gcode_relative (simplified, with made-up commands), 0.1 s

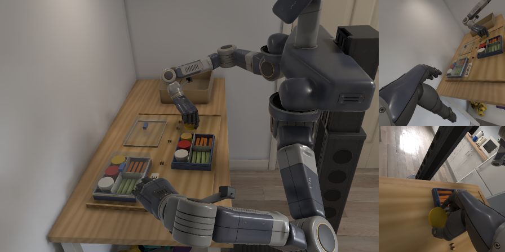R 435 -230 73, 0 0 -100, -78 63 0, 34, tips 15 12 125, 15 78 126, 6 44 72, -10 41 65, -21 40 58. L 403 438 249, 26 -31 -91, -59 70 -41, 96, tips 15 12 123, 21 -106 124, 4 -106 125, -13 -107 122, -28 -104 102. Base. Camera 230 926 788, 15 -84 -52, -99 -14 -6

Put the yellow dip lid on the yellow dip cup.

T1 G91 G1 X2.1 Y14.9 Z3.8 A-0.1 B0.0 C-4.0 S18.9
T1 M100 (thumb) -0.3 1.9 -0.2
T1 M100 (index) 0.0 -1.6 0.0
T1 M100 (middle) 0.0 0.1 -1.7
T1 M100 (ring) 0.0 0.0 -1.7
